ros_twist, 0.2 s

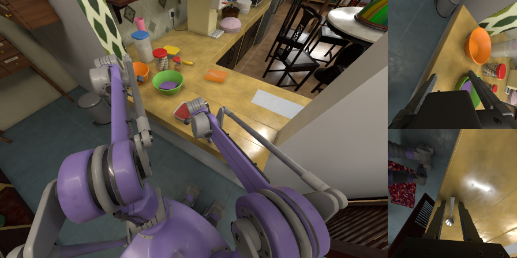R 341 140 14, 10 -33 -94, 96 29 0, 30. L 300 615 171, 37 44 -82, 69 46 56, 80. Camera 18 37 639, 44 29 -85, 55 -84 0

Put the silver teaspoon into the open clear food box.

right_twist: {linear: {x: 0.000, y: 0.000, z: 0.000}, angular: {x: 0.00, y: 0.00, z: 0.00}}
right_gripper: {position: 0.000}
left_twist: {linear: {x: 0.000, y: 0.000, z: 0.000}, angular: {x: 0.00, y: 0.00, z: 0.00}}
left_gripper: {position: 0.080}
